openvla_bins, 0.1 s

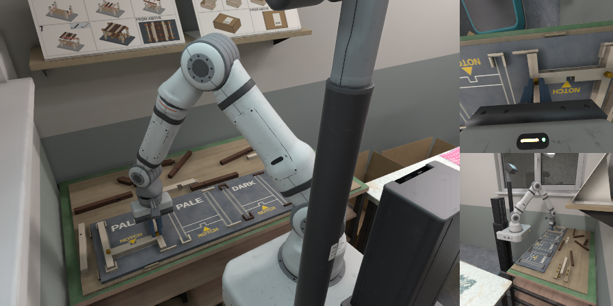R -224 240 971, 1 86 52, -89 24 -39, 11. Base. Camera 751, -1 -86 -51

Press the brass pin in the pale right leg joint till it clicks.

127 126 126 128 128 128 0 128 128 128
